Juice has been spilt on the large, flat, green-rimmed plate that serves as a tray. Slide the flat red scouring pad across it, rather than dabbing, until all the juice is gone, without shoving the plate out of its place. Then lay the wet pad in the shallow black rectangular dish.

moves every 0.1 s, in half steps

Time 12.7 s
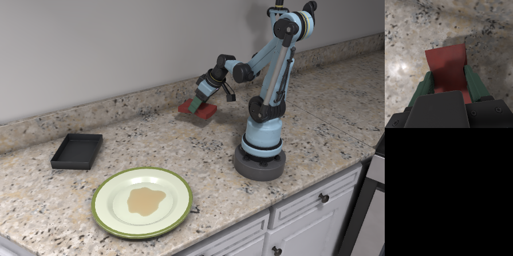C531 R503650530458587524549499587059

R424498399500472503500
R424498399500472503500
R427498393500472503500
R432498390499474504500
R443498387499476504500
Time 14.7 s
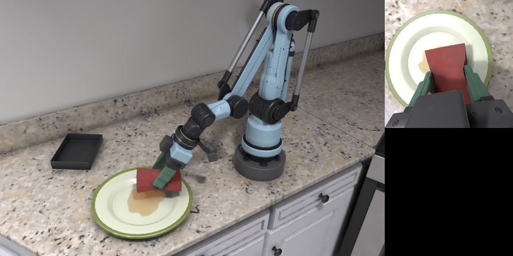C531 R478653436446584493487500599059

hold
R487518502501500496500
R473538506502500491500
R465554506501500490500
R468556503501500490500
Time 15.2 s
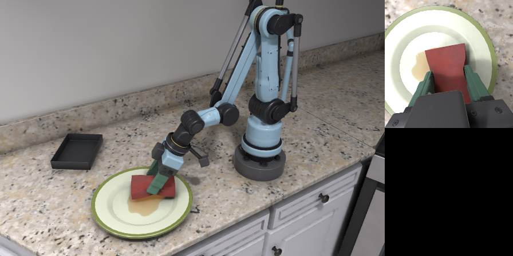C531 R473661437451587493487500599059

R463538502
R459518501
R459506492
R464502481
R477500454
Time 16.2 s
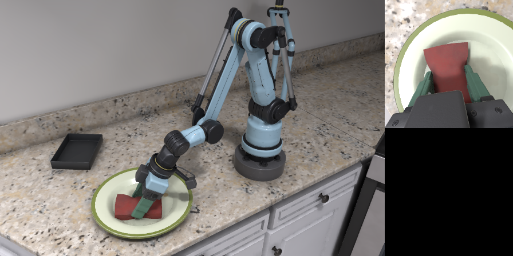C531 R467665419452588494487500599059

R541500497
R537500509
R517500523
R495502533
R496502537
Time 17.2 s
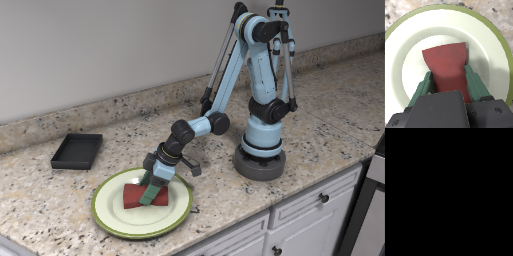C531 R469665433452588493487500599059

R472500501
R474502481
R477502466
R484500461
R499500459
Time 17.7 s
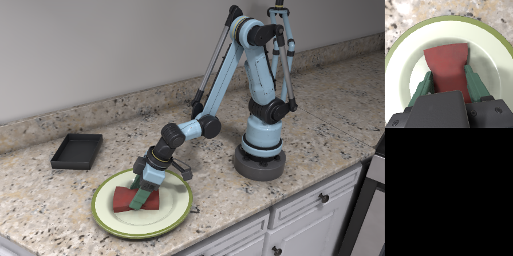C531 R463665427452588494487500599059

R517502464
R527502468
R530502476
R528500496
R526500519
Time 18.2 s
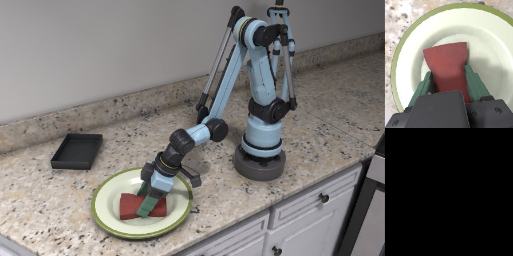C531 R470665422452587494487500599059

R523502534
R519502539
R502502540
R484502539
R475500539
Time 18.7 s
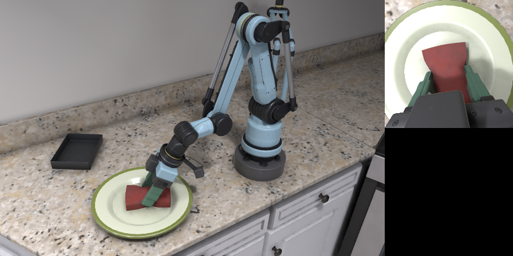C531 R470665431452588493487500599059

R475498537
R475492518
R474482496
R476458476
R483436468500500506500
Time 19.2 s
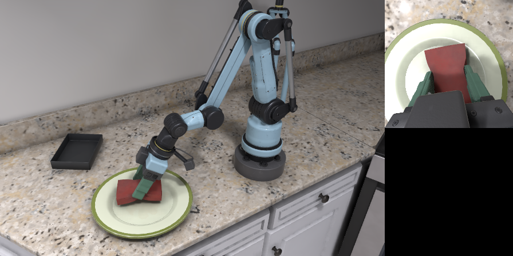C531 R464659432452588494487500599059

R490426469500500508500
R494428473499500510500
R496442480498500509500
R498460487
R498480493499500504500
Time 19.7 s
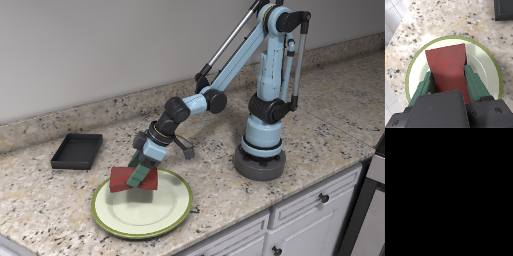C531 R463644427447584493487500599059

hold
hold
hold
R483498519500516500500
R461496540500534500500
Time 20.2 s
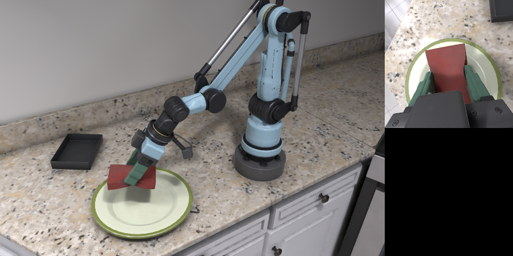C531 R461644429446584497494500600059

R442494561500550497500
R431494573500560497500
R425496580501566499500
R425498580500568500500
R426500582499568499500
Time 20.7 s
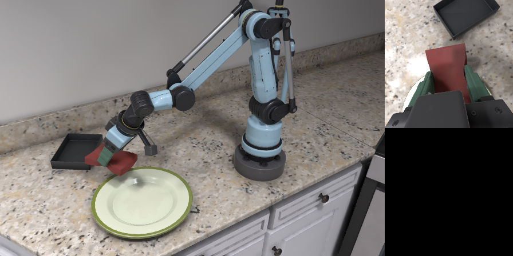C531 R443643448453585524547500588059

R426502582499568499500
R427506580500568500500
R427508577500568500500
R429508576499568499500
R430510574499566499500
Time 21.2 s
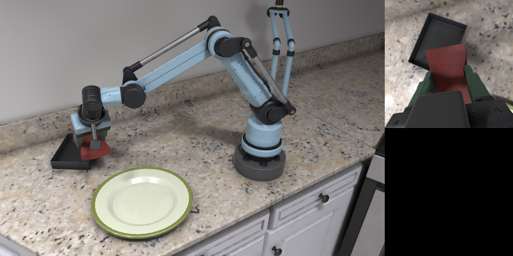C531 R424644469477586545589500545059

R433512571500564500500
R437514567500560500500
R447514555499550501500
R457514545499540501500
R472510528500526500500
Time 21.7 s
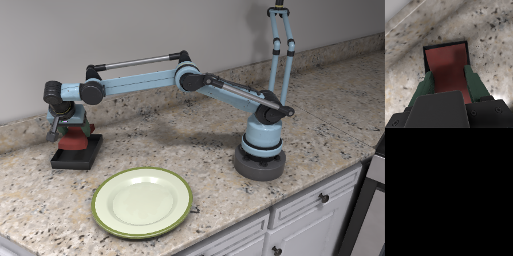C531 R411648483500587550600500500059

R487504515500512500500
hold
hold
R499500499501500501500
hold
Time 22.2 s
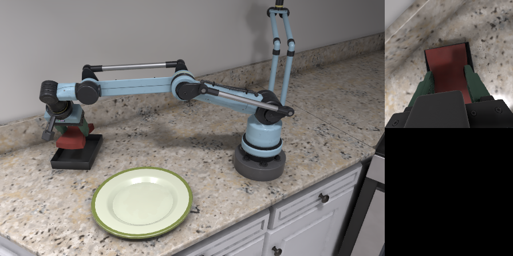C531 R410648484502586550600500497059

hold
R501522499497500500500
R501546499
R500560500497500500500
R500562500497500500500
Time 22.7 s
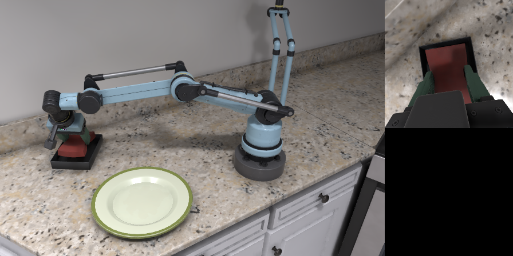C531 R410657484501587549600500497059

R500554500
R500538500499500499523
R500520500
R500508500
hold
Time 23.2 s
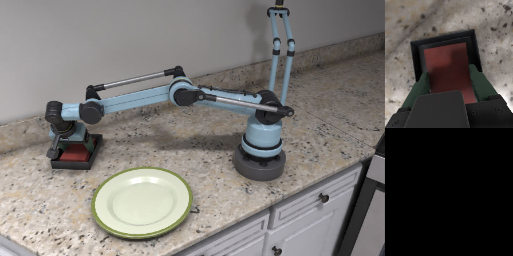C531 R410664484502588548600500497081

hold
hold
hold
hold
R500482500
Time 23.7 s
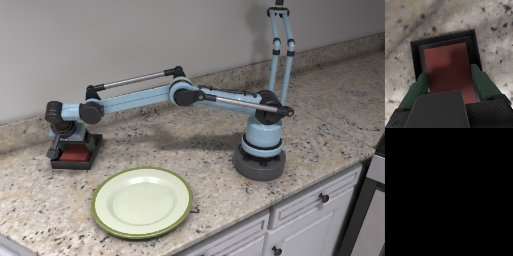C531 R410664484502588548600500497082

R501462499
R504442498501496501500
R510432498501492501508
R521426500501486501500
R531426498503480500512
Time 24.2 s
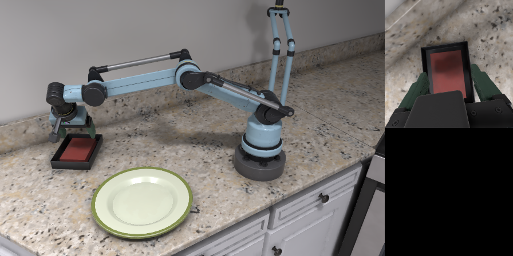C531 R413648484498587549600500504082

R534436498503478500500
R531450498503480500500
R518470501
hold
hold
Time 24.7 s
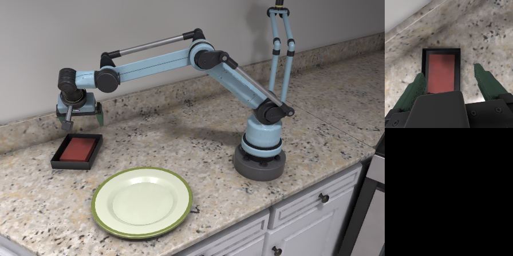C531 R418639483492587549599500515094

hold
hold
hold
hold
hold
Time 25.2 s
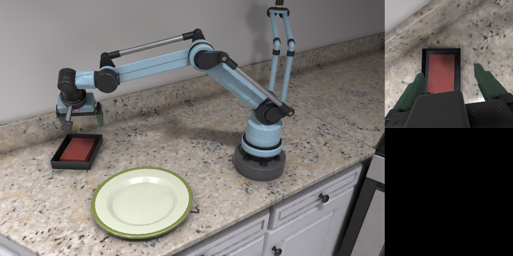C531 R418639483492587550599500515094

hold
hold
R500500500500498500500
hold
hold
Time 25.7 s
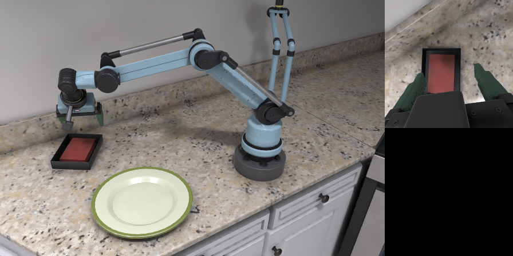C531 R418639483492587549599500516094

hold
hold
hold
hold
hold
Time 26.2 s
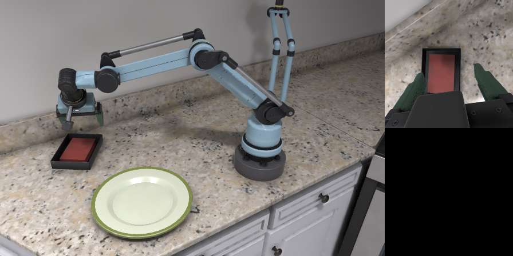C531 R418639483492587549599500516094

done
